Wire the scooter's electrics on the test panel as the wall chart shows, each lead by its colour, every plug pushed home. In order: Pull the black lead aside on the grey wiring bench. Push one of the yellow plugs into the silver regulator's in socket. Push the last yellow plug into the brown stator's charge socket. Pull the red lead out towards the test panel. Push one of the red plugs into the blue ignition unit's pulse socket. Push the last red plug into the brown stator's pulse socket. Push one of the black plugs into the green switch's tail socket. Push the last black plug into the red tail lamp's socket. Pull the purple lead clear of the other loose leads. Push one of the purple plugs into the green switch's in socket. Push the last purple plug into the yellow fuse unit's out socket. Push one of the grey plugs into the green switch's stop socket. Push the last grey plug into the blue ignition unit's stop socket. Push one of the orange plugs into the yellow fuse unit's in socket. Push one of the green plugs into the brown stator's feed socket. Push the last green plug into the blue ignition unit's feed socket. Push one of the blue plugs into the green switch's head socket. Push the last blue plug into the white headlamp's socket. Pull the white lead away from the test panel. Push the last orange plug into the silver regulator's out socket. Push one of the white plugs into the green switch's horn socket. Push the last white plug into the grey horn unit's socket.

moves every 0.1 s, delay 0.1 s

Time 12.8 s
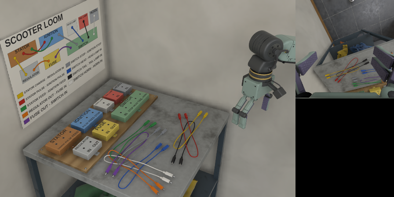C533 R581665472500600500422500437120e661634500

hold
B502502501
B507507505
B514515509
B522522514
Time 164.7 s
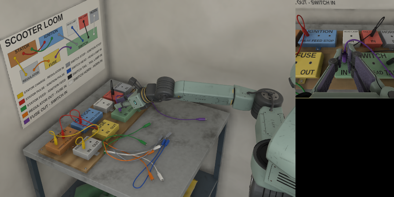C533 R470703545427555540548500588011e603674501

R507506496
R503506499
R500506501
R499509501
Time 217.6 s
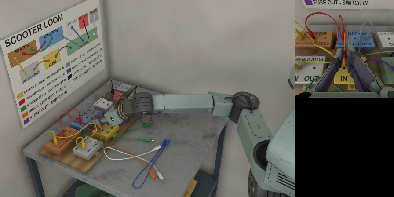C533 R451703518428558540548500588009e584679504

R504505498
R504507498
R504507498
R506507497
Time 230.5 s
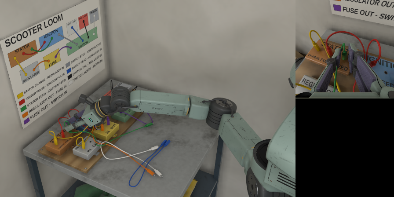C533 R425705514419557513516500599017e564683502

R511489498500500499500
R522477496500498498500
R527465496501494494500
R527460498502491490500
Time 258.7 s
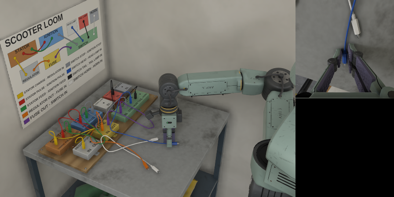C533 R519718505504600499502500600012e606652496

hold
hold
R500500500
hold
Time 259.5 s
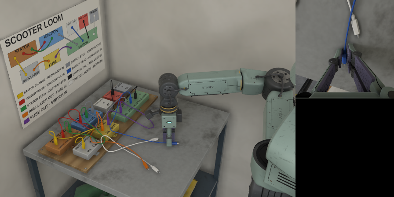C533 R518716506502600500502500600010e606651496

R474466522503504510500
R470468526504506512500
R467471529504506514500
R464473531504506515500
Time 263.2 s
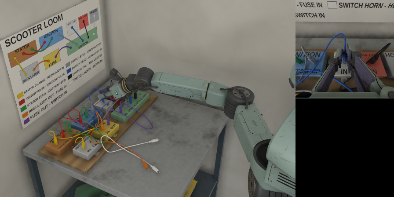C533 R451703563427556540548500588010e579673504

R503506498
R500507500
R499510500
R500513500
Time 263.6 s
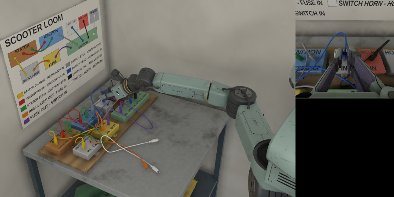C533 R452703562427556540548500588009e580673504

R500515500
R499516501
R499514501
R499515501
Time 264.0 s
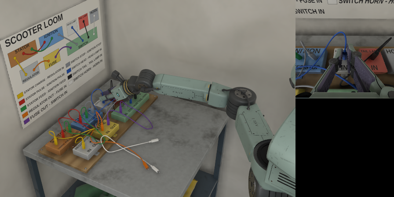C533 R452704562427556540548500588009e580674504

hold
hold
R499508501
R499501501498500497510
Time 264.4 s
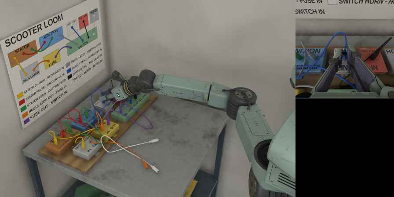C533 R452704562427555540548500588009e581675504

R499500501499500498508
hold
hold
hold
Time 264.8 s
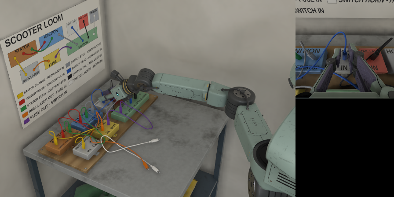C533 R452705563428557539548500588017e580674504

hold
R510489494500500499500
R519476489500499498500
R524464488499495493497
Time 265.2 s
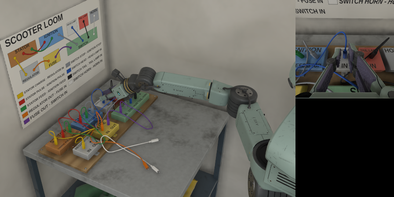C533 R455701561429558540548499588017e581672504

R523461486499489488500
R518463477499486485500
R515468466499485483500
R510478456498484481500
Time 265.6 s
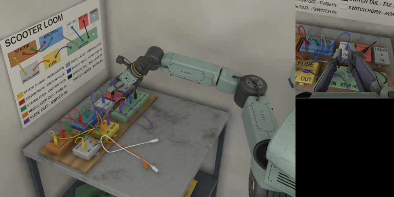C533 R464685553435570529533493594014e586661502

R506489449498483480500
R503496446498482479500
R503499447499482479500
R502503447499483480500
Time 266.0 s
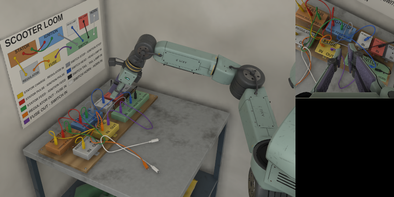C533 R467681531453587513506488599014e581650500

R502508446498483480500
R502516450498483480500
R501524453498483481500
R501531459499485482500
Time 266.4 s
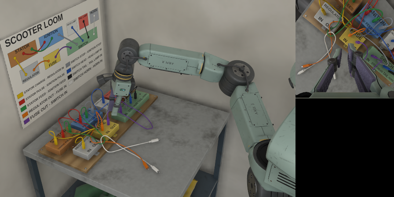C533 R468686509478597503478492597014e571644497

R501537464499486483500
R500537472499490488500
R500534482499494493500
R501528490
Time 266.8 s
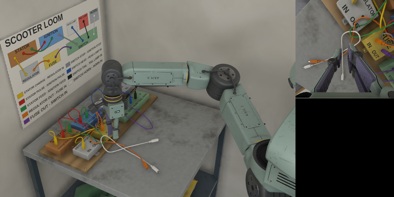C533 R468701495498600501460499592014e560647496

R500521496500499499500
R500511499
hold
hold
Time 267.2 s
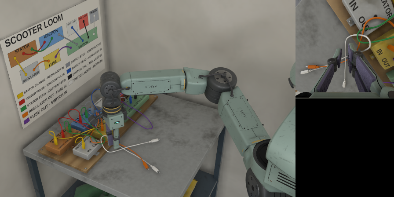C533 R469708493500600500458500591014e559651497

hold
R500508501499501500500
R499517501499502500500
R499518501
R500513500
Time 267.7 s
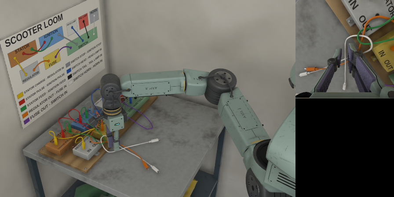C533 R468712494500600499460501592014e559653497

R500508499
R500506500
hold
hold
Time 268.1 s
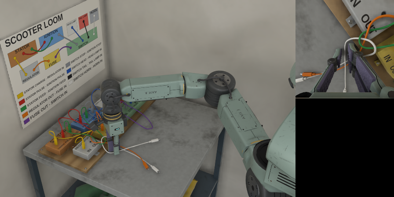C533 R468716494500600499460501592014e559655498

R500500500501500500485
hold
hold
hold
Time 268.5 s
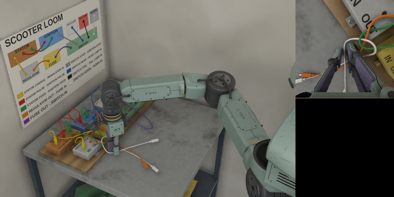C533 R468717494500600500460500592011e559655498

hold
hold
hold
hold
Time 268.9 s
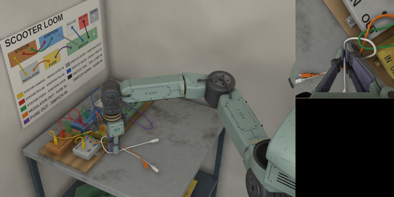C533 R468717494500600500460500592002e559655498

hold
hold
R505487499
R510473499
R515466501500502500500
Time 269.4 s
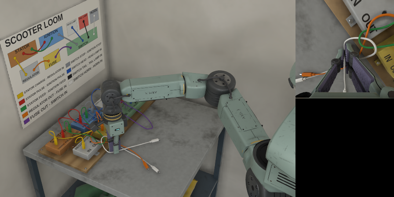C533 R469715494500600500460500592002e559653498

R519466503499503500500
R524469506499504500500
R529472509500504499500
R531477511500504499500
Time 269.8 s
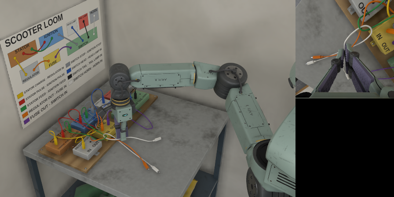C533 R477700495499600500464499593002e568646497

R533480512499504499500
R533482513499504500500
R534483514500504500500
R534483513500504499500
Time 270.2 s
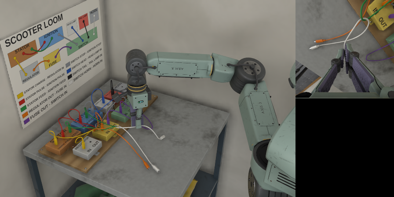C533 R491691500499600500470500595002e581642496

R534482513500504499500
R534482513500504499500
R534482513500503499500
R532483513
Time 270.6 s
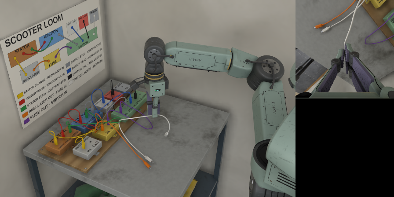C533 R506683506500600500476500597002e595639494

R528485512499501500500
R523488509
R517492506500500499500
R508496504
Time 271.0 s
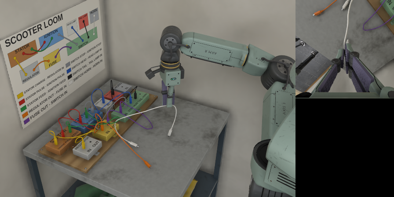C533 R519676511499600500478500597002e604638491

hold
R500500500
hold
hold
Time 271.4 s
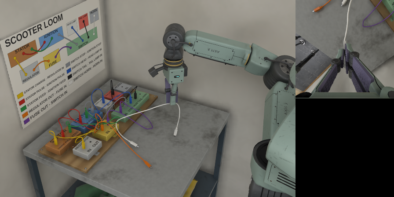C533 R521675512500600500477500597002e605637491

hold
hold
hold
hold
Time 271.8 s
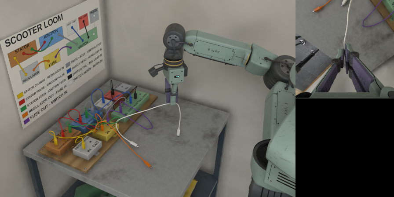C533 R521675512500600500477500597002e605637491

hold
hold
hold
hold
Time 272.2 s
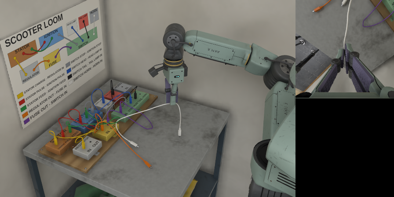C533 R521675512500600500477500597002e605637491

hold
hold
hold
R509491505501500503500
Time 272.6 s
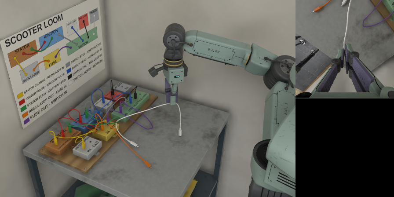C533 R521675512500600500477500597002e605637491

R517482509503500506500
R522477510504500507500e525503492
R522477511504500507500e525507493
R522478511504500507500e524506492
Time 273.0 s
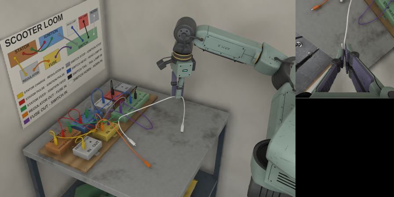C533 R527668516493600504478495597002e613638488

R522477511504500508500
R523476511505500509500
R523477511505500508500
R523478511505500508500
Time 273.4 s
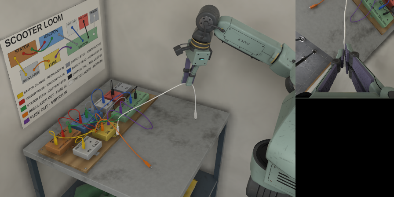C533 R537658521480597510479485597002e624640484

R523477511505500509500
R523476512505500509500
R523476512505500509500
R523477511505500509500
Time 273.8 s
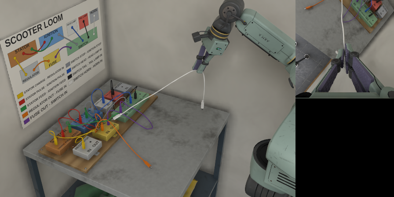C533 R547648526468593517481476595002e632643480

R523477511505500508500
R522478511504500507500
R521479511504500507500
R518483509503501506500
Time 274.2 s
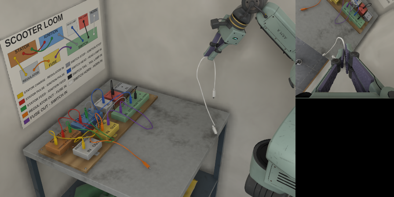C533 R557638531456587523485467593002e638645477

R513487507502501504500
R506493504502500502500
hold
hold
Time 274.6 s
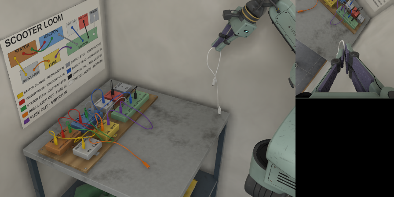C533 R563632534450583527487463592002e640646475

hold
hold
hold
hold
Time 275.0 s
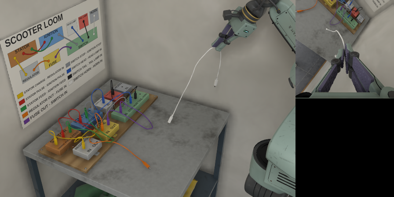C533 R563632534450583527488462592002e640646475

hold
hold
hold
hold
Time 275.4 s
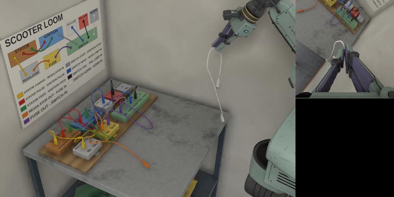C533 R563632534450583527488462592002e640646475

hold
hold
hold
hold
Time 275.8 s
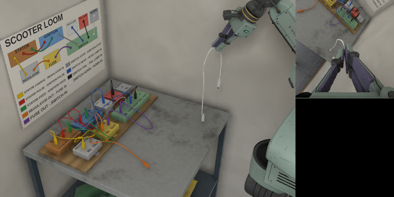C533 R563632534450583527488462592002e640646475

hold
hold
hold
hold
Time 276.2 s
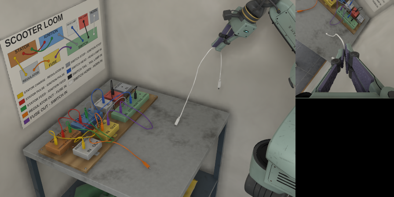C533 R563632534450583527488462592002e640646475

hold
hold
hold
hold
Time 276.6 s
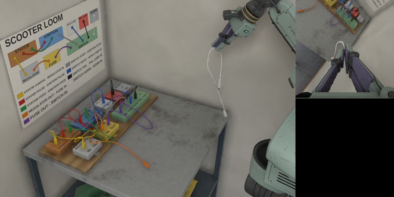C533 R563632534450583527488462592002e640646475

hold
hold
hold
hold
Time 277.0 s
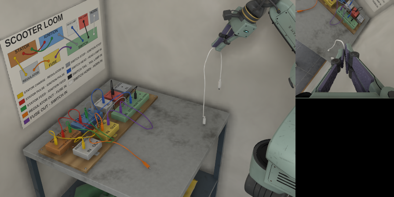C533 R563632534450583527488462592002e640646475

hold
hold
hold
hold
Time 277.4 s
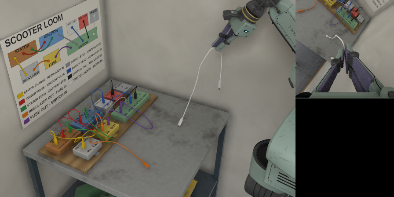C533 R563632534450583527488462592002e640646475

hold
hold
hold
hold
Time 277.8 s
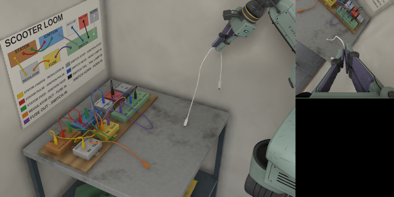C533 R563632534450583527488462592002e640646475

hold
hold
hold
hold
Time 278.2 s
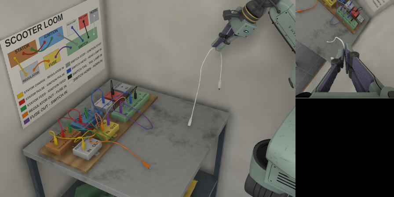C533 R563632534450583527488462592002e640646475

hold
hold
hold
hold
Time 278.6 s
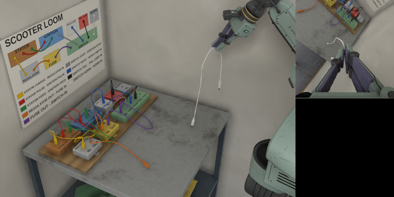C533 R563632534450583527488462592002e640646475

hold
hold
hold
hold
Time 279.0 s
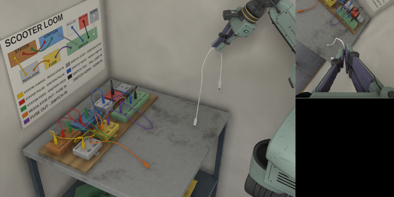C533 R563632534450583527488462592002e640646475

hold
hold
hold
hold
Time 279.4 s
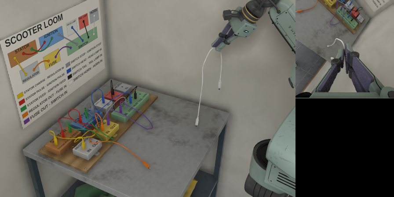C533 R563632534450583527488462592002e640646475

hold
hold
hold
hold
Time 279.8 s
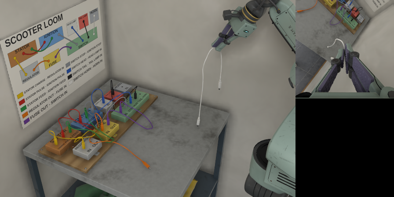C533 R563632534450583527488462592002e640646475

hold
hold
hold
hold
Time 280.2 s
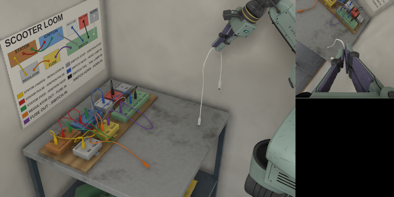C533 R563632534450583527488462592002e640646475

hold
hold
hold
hold
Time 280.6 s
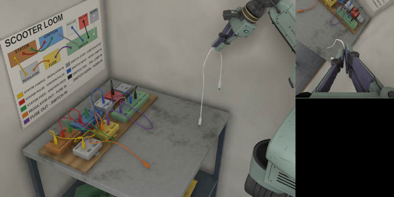C533 R563632534450583527488462592002e640646475

hold
hold
hold
hold
hold
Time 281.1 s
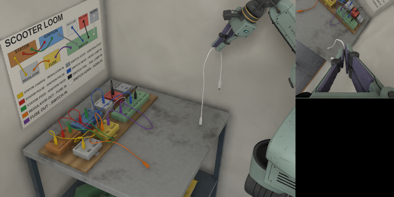C533 R563632534450583527488462592002e640646475

hold
hold
R486502494
R471506488
R461513484500501499500
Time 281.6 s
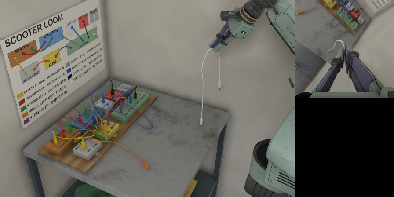C533 R558633532450582527488462592002e640646476

R458519483498502499500
R460527483496507498500
R464533485493512497500
R467536487492514496500
